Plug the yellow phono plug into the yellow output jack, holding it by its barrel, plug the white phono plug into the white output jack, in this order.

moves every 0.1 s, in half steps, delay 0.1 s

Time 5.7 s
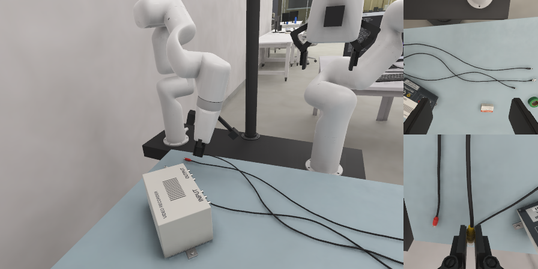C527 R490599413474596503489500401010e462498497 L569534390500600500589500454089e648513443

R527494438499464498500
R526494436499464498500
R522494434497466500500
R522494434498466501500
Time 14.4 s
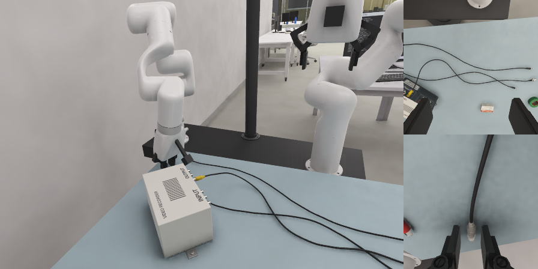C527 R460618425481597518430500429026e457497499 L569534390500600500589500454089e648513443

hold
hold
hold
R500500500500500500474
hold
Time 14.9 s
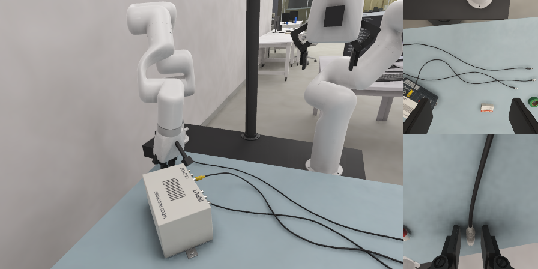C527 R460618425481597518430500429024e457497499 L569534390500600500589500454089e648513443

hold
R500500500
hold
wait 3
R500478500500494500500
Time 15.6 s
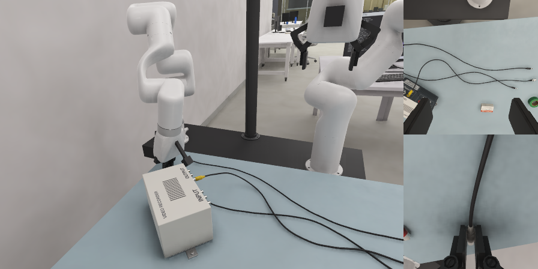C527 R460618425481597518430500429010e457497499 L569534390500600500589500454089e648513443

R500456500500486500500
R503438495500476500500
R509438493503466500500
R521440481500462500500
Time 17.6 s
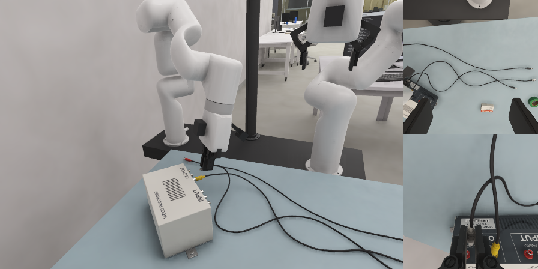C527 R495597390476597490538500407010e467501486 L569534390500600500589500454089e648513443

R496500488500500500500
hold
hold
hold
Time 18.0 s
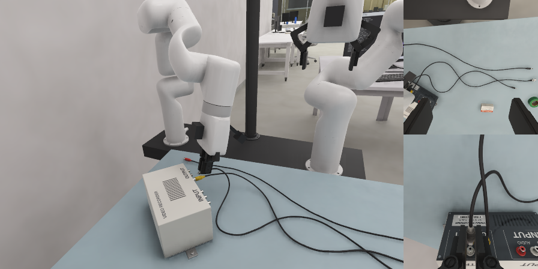C527 R494597388476597490538500408010e467502485 L569534390500600500589500454089e648513443

hold
R493502498
R486502496
R485502494
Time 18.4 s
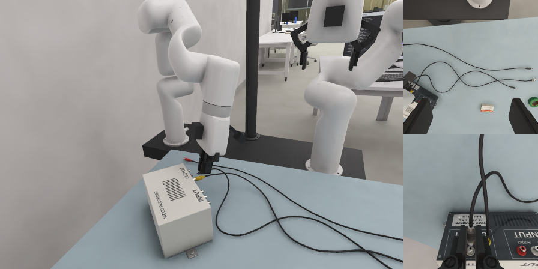C527 R493597387476597490538500408010e467502485 L569534390500600500589500454089e648513443

R489500496
R492500496
R490500497
R490500497
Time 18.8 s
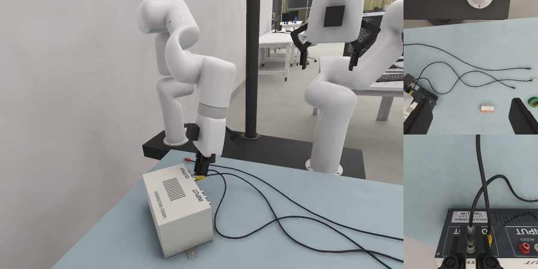C527 R490597386476597490538500408010e467502485 L569534390500600500589500454089e648513443

R489500496
hold
hold
hold
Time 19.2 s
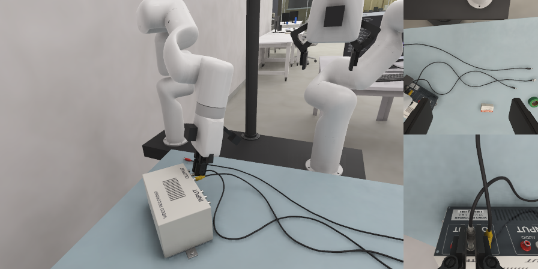C527 R490597386476597490538500408010e466502485 L569534390500600500589500454089e648513443

R488502497500502503500
R481502495
R478502495500502503500
R477502493
R474502493500504503500
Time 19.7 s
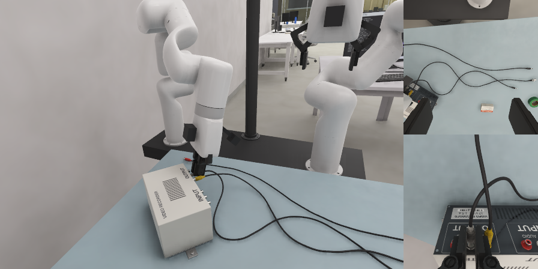C527 R489597386476597490539500408010e466502485 L569534390500600500589500454089e648513443

R471502492
R469502494
R468502492498504504500
hold
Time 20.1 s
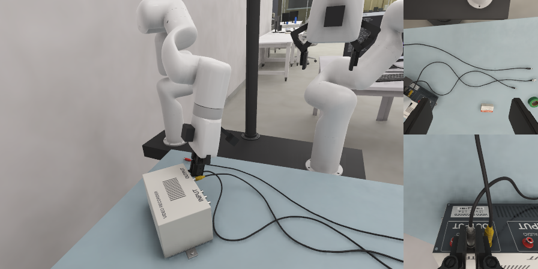C527 R488597385476597490538500408010e466502485 L569534390500600500589500454089e648513443

hold
R485502497500502503500
R494502499500500500500
R500502500
R504502499
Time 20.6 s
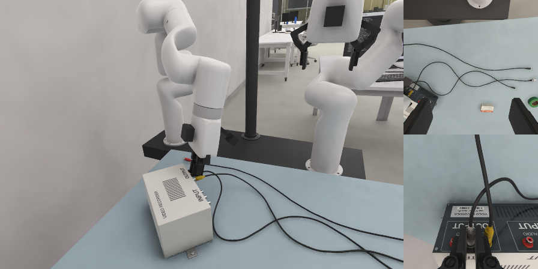C527 R488597385476597490538500408010e466502485 L569534390500600500589500454089e648513443

R506502501
hold
R503502500
R500502500
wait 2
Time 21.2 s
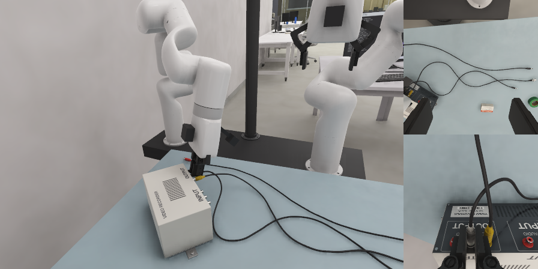C527 R488597385476596490538500408010e466502485 L569534390500600500589500454089e648513443

R500502500500500500510
R498502501500500500505
hold
hold
hold
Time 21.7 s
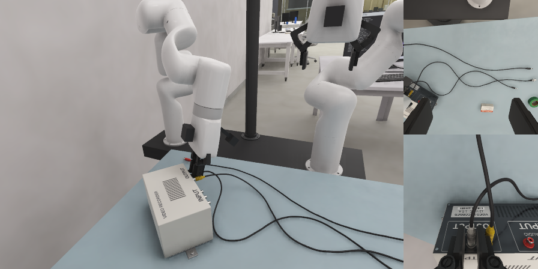C527 R488597386476596490538500408015e466502485 L569534390500600500589500454089e648513443

hold
R504476502
R512448506
R520416512
R522410521
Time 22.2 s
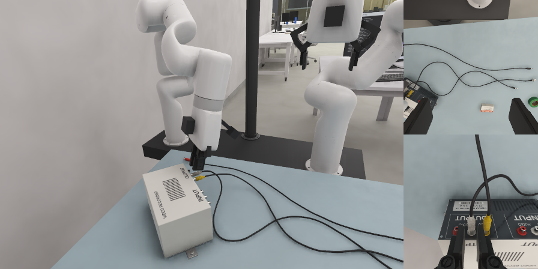C527 R490587387476596489538499408015e465500489 L569534390500600500589500454089e648513443

R516422520
R511442517
R504472512
hold
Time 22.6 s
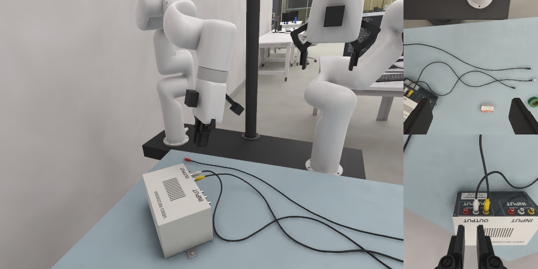C527 R492574390476596489538499408015e463499493 L569534390500600500589500454089e648513443

hold
hold
R500500500500500500535
hold
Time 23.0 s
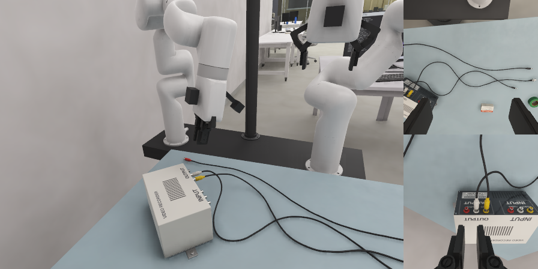C527 R492574391476596490538500408015e463499493 L569534390500600500589500454089e648513443

hold
hold
hold
hold
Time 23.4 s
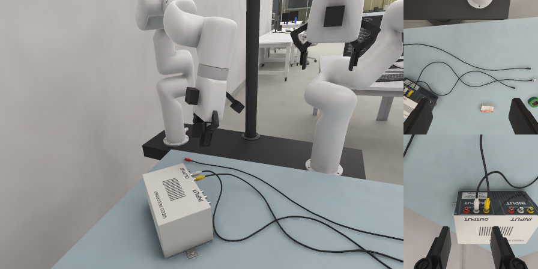C527 R492575391476596490538500408050e463499493 L569534390500600500589500454089e648513443

hold
hold
hold
hold
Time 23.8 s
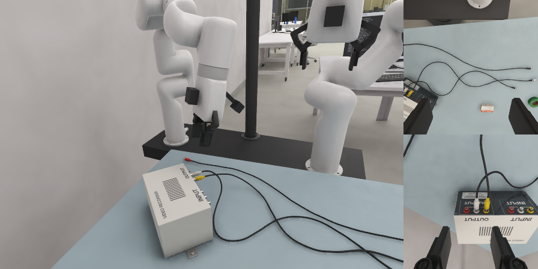C527 R492575391476596490538500408050e463499493 L569534390500600500589500454089e648513443

hold
hold
hold
hold
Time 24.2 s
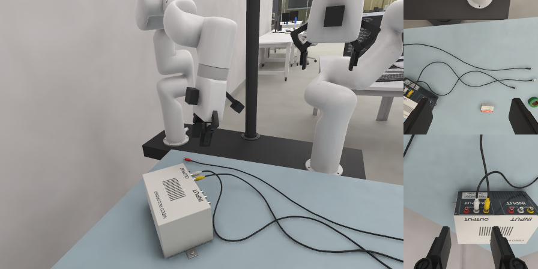C527 R492575391476596490538500408050e463499493 L569534390500600500589500454089e648513443

done
